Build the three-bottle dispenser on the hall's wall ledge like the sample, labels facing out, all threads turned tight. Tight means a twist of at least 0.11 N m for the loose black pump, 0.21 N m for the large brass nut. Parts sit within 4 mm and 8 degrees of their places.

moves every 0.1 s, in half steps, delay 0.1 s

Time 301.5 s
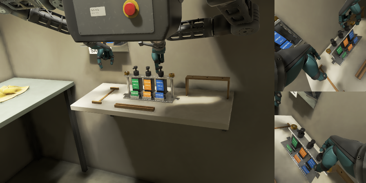C522 R518590548500600500507500600036t515511624i516580626m506544574r490541566e599532483 L451584561500600500431500428037t515489624i515417625m506457574r490460566e362491511

R541500495
R534500478
R524500465i499501500
R508502459i499500499
R496502460
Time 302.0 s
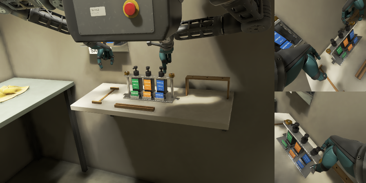C522 R527590543500600501507499600039t515511624i516585626m506544574r490541566e606530477 L451584561500600500431500428037t515489624i515417625m506457574r490460566e362490511

R484500468i499497499
R481500478i499496500
R484500489i500495500
hold
Ri501496500
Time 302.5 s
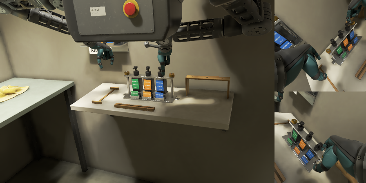C522 R524591537500600501507499600038t515511624i514584625m506544574r490541566e606532475 L451584561500600500431500428037t515489624i515417625m506457574r490460566e362490511

Ri501497501
R499500498i501497501
R497500497
R491500495
R489500496
